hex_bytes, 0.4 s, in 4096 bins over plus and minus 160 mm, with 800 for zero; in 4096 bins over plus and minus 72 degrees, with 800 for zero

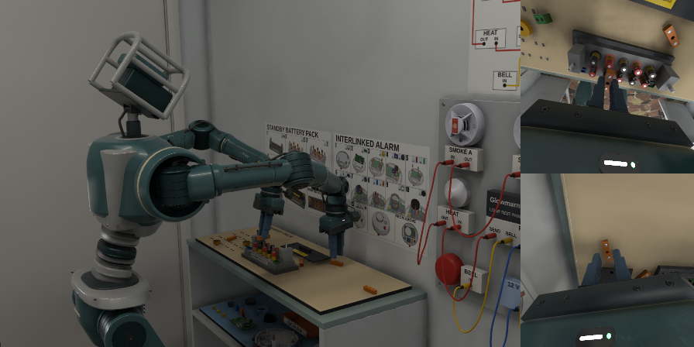R 213 595 1771, 0 100 0, -69 0 -72, 23. L -8 546 1834, -21 97 -12, 50 0 -87, 11. Base. Camera 646, -1 19 98, 100 3 0

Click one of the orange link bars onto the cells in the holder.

8128088FF7FF80080FCB581E7E18567FD8017F3FFF800800800
